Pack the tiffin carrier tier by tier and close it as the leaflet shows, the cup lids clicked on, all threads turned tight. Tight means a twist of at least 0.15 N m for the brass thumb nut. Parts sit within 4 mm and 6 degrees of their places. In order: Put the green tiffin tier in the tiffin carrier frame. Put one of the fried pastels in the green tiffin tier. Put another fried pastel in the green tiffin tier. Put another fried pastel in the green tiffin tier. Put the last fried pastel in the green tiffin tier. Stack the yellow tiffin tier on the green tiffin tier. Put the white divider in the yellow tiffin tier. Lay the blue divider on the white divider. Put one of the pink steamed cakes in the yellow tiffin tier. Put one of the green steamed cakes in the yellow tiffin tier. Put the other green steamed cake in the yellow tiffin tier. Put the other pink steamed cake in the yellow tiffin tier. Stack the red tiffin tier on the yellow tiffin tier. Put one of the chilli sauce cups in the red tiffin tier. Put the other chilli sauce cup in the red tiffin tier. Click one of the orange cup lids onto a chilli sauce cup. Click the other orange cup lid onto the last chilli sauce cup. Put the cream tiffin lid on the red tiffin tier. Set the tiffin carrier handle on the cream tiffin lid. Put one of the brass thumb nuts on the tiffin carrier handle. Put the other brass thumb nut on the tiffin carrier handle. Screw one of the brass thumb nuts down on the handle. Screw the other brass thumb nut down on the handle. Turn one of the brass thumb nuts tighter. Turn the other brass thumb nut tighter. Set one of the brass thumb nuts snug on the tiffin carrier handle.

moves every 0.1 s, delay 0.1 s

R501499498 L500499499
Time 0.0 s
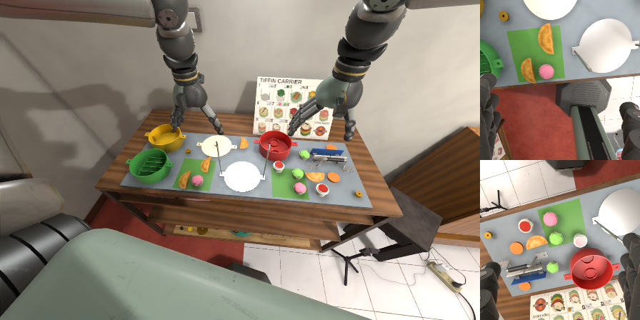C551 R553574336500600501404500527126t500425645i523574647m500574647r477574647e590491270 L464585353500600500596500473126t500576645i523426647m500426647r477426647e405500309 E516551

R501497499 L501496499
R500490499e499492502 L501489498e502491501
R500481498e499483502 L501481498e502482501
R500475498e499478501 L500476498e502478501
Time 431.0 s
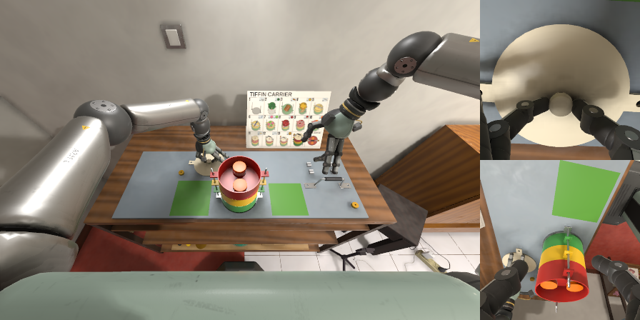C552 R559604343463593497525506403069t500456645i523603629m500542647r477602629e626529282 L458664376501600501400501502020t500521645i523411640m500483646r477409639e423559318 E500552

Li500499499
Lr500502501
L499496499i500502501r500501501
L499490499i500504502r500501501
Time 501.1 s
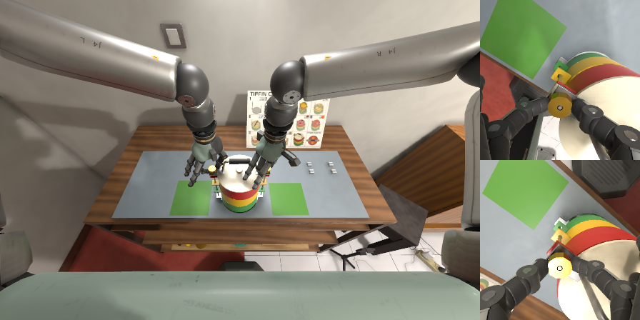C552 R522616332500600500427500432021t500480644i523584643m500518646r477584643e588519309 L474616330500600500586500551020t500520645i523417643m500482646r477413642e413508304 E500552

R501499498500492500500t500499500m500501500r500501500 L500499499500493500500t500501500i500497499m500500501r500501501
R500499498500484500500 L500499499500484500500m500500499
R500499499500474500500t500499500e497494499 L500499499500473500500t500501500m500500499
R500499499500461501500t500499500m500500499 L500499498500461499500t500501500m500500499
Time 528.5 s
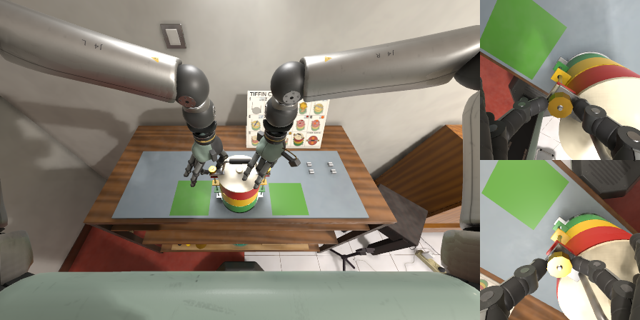C552 R522617332500600500427500432027t500477645i523580644m500521647r477587640e588520310 L474617330500600500586500552027t500523645i523414642m500479646r477419644e412510305 E500552

Rt500495500i500513492r500511492 Li500496497r500487492
Ri500513491r500508493 Li500489492r500486492
Ri500510492r500505496 Lm500499500r500487491
R500499499500494500500r500502498e496497500 L500499499500498500500t500501500i500490492r500489492
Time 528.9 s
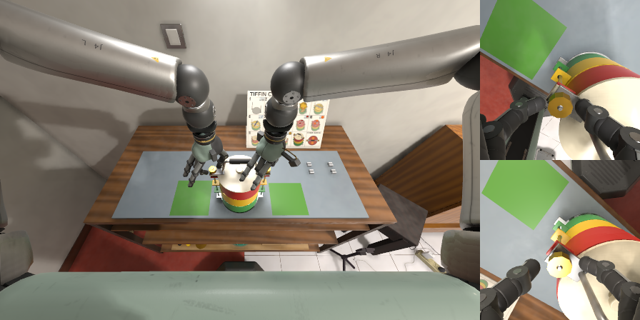C552 R522617332500600500427500432042t500469645i523595635m500529646r477600631e588520310 L474617330500600500586500552032t500526645i523410639m500476646r477409638e412510305 E500552

R500499499500484500500r500504496 L500499499500496500500i500492494
R500499498500475500500r500503497 L500499498500489500500r500495496
R500499498500471500500i500501499r500503497 L500499498501479500500r500497498
R500499499500469500500r500504497 L500500499501468500500e498504502
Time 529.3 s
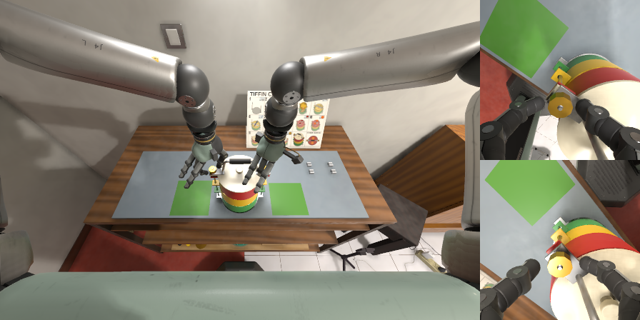C552 R522616332500600500443500418042t500469645i523602630m500529646r477600631e587519309 L474617330500600500581500559033t500526645i523399631m500476647r477399631e412510305 E500552

R500499499500468500500 L500500499500459500500i500499499
R498499499501470500500r500502498e495493499 L500499498500454500500r500499499
R494499499501475501500 L501499498500453500500
R489499498500482500500 L500499498500452500500r500498498
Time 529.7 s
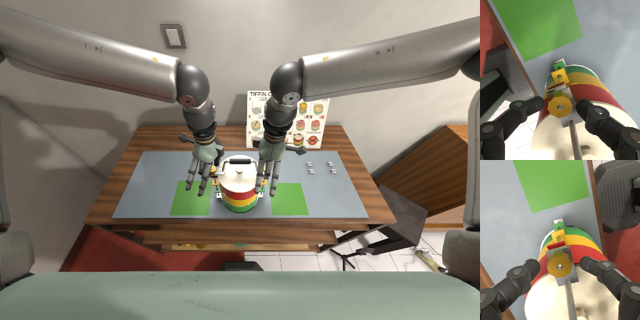C552 R522616332500600500486500401042t500469645i523602629m500529646r477603629e586516309 L474617330500600500537500593033t500526645i523398630m500476647r477399631e411513306 E500552

R484499498 L500499499500452500500e498508503
R482500499 L500499499501453500500
R484502499 L500499499501452500500
R490502498500500501500 L501500498500463500500e498507503
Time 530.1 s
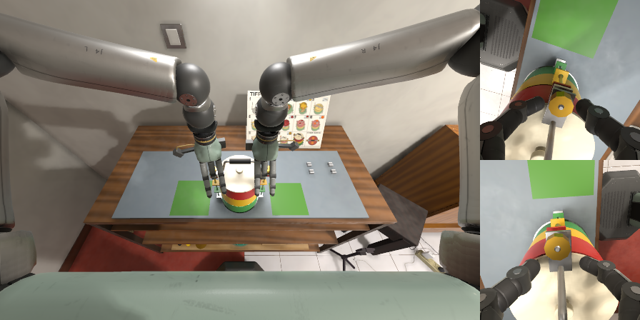C552 R516616332501600500502500400042t500469645i523603629m500529646r477603629e580516310 L474616330500600500467500594033t500526645i523398629m500476647r477399631e410516307 E500552

R496501498 L501500498500482500500
L501499498500495500500
hold
R500499499 L500499499
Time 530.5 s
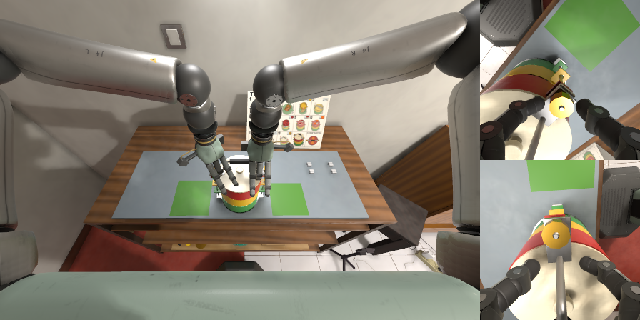C552 R513617332500600500502500400042t500469645i523603629m500529646r477603629e578516311 L474617330500600500437500577033t500526645i523398629m500476647r477399631e409518308 E500552

R500501499
R500503499
R500505499
R500506499
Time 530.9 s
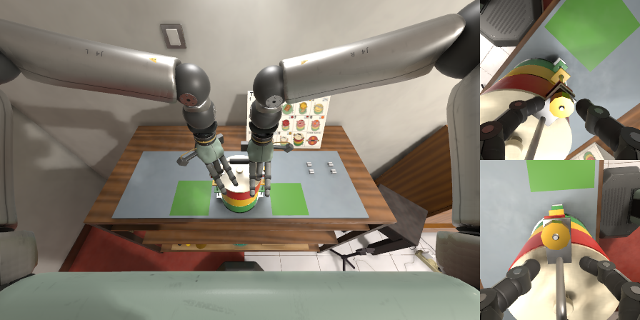C552 R513618332500600500502500400042t500469645i523603629m500529646r477603629e578517312 L474617330500600500437500578033t500526645i523398629m500476647r477399631e409518308 E500552

R500506498
R500506498
Rm500500501
hold
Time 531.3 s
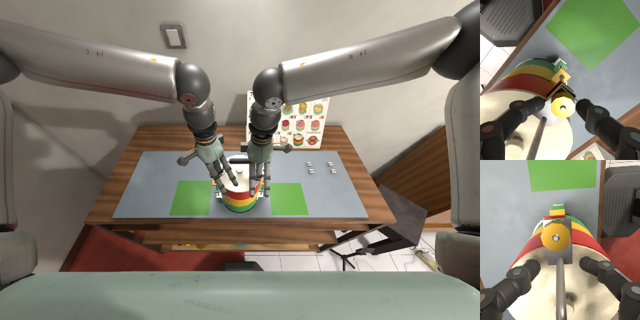C552 R513619332500600501502501400042t500469644i523603629m500529646r477603629e578517312 L474617330500600500437500578033t500526645i523398629m500476647r477399631e409518308 E500552

hold
R501507498m500501501 L499499500
R501508498 L499499501
R500509498
Rt500500501m500501502
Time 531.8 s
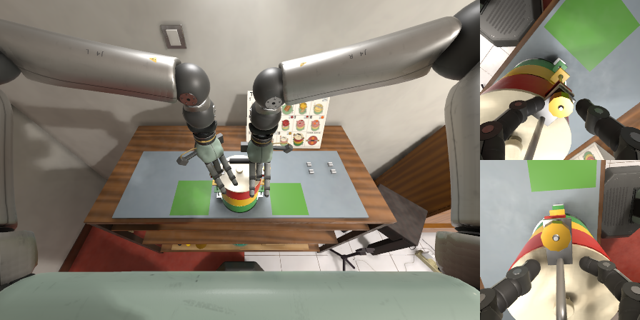C552 R513619333500600501502501400042t500469644i523603629m500529646r477603629e578517312 L474617331500600500437500578033t500526645i523398629m500476647r477399631e409518308 E500552

hold
Rt500502500i500499501m500497500
Rt500505499i500496504m500492499r500496504
Rt500508499i500494505m500488498r500494505
R501509498t500507499i500494505m500490498r500494505 L499500500
R501509497t500505500i500494505m500496500r500494505
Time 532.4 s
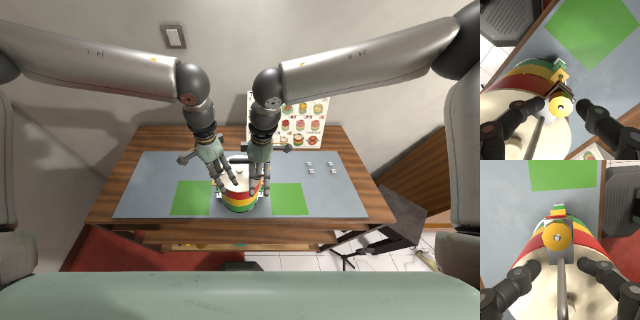C552 R513619333500600501502501400035t500471644i523600632m500524645r477600632e578518313 L474617331500600500437500578033t500526645i523398629m500476647r477399631e409518308 E500552

Ri500494505r500494505
R501510496t500503501i500494504m500500501r500494504
Rt500502501i500499500m500501501r500499500
Rt500501501i500503498m500502501r500503498
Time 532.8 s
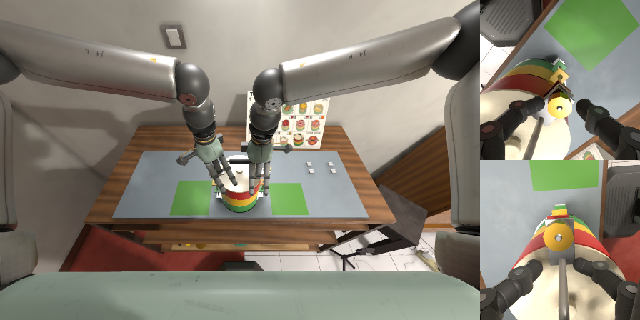C552 R513619333500600502502502400032t500472644i523592638m500522645r477593637e578518313 L474617331500600500437500578033t500526645i523398629m500476647r477399631e409518308 E500552

Ri500502498m500503502r500502499 Lt500497500m500503500r500498498
Ri500502499r500501499 Lt500495500m500505500
Rt500500501i500504497r500503497
Rm500504502r500505496 Lt500496500m500505500
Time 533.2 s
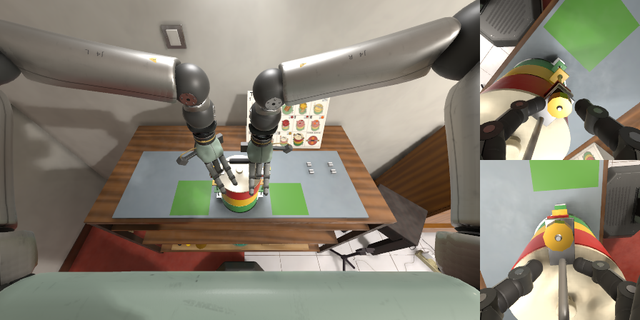C552 R513619333500600502502502400032t500472644i523593637m500522645r477594636e578518313 L474617331500600500437500578029t500525645i523398629m500478647r477399631e409518308 E500552

Ri500506495r500507494 Lt500496500m500501500
Lt500499500m500501500
Rr500504496 Lt500490497i500503502m500517494r500499499
Lt500480492i500506505m500532485r500502502
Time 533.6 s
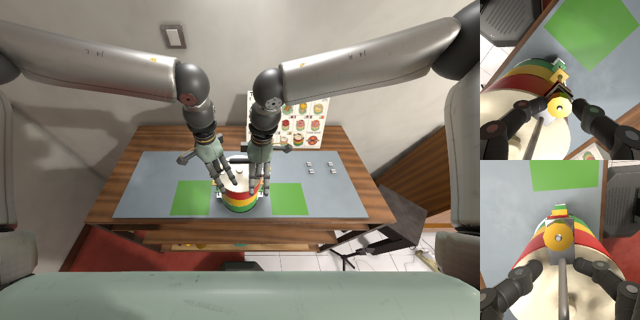C552 R513619333500600502502502400032t500472644i523598633m500522645r477596635e578518313 L474617331500600500437500578024t500522645i523398629m500479647r477400631e409518308 E500552

Ri500503497r500505496 Lt500473487i500506505m500540476r500505504
Li500506505m500539477r500507505
L500499500500502500500t500473487i500506505m500539477r500507505
L500499500500506500500i500507505r500507505
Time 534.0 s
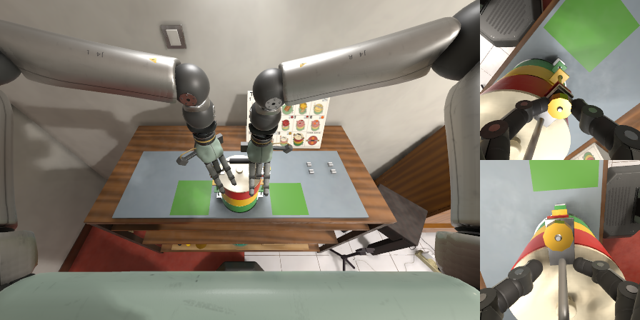C552 R513619333500600502501502400032t500472644i523597634m500522645r477599632e578518313 L474617331500600500437500578020t500520644i523405635m500482646r477406636e409518308 E500552

L501499500500508500500i500507504r500507504
L501499500500509500500i500507504r500507504
L500499500500509500500i500507504r500505503
L500499500500509500500i500507504r500506503
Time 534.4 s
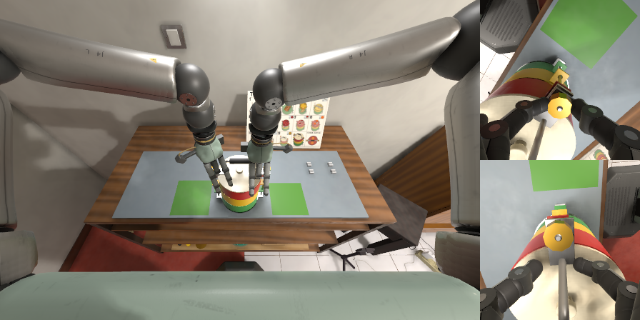C552 R513619333500600502501502400032t500472644i523597634m500522645r477600631e578518313 L474617331500600500447500585019t500519644i523413640m500482646r477414641e409518308 E500552

L500499500501509500500i500507504
L500499500501509500500e502494498
L500499500500509500500i500504502r500504502
L501499500500509500500
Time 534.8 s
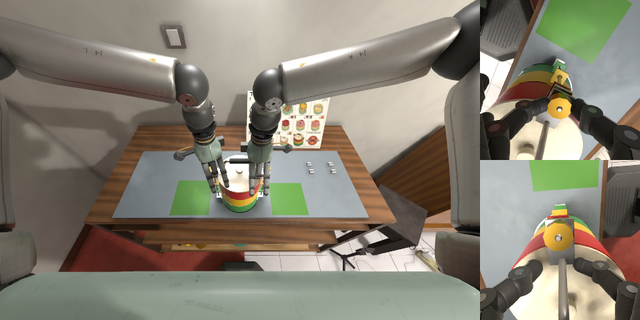C552 R513619333500600502501502400032t500472644i523597634m500522645r477600631e578518313 L474617331500600500459500591019t500519644i523420644m500482646r477419644e409517308 E500552

L501499500500509500500
L500499500500509500500
L500499500500509500500
L500499500500509500500
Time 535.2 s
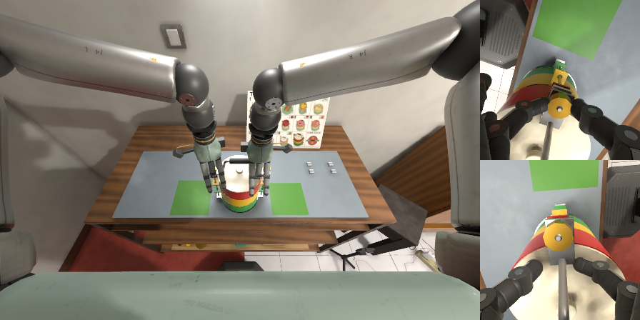C552 R513619333500600502501502400032t500472644i523597634m500522645r477600631e578517313 L474617331500600500472500596019t500519644i523422645m500482646r477422645e409516308 E500552

L501499500500509500500
L501499499500509500500
L500499499501509500500
L500499500501509500500
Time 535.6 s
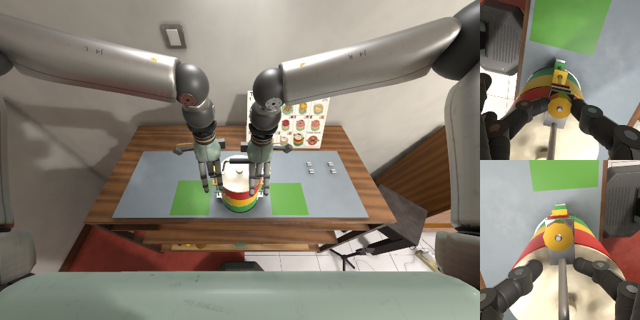C552 R513619333500600502501502400032t500472644i523597634m500522645r477600631e578518312 L474617331500600500485500599019t500519644i523422645m500482646r477422645e410515308 E500552

L501499500500509500500t500479491i500502500m500533484r500502500
L501499499500509500500t500481492m500529486r500501500
L500499499500509500500i500501500
L500499500500509500500t500480492i500499500m500531485
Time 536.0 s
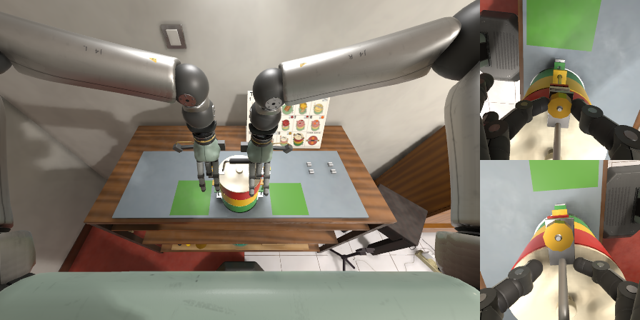C552 R513619333500600502501502400032t500472644i523597634m500522645r477600631e578517312 L474617331500600500499500600020t500520644i523424645m500482646r477424645e410515307 E500552

L500499500500509500500t500481492m500530486
L501499499500509500500t500487495i500501501m500521491r500501500
L500499499500509500500i500501500
L500499499500509500500r500499500
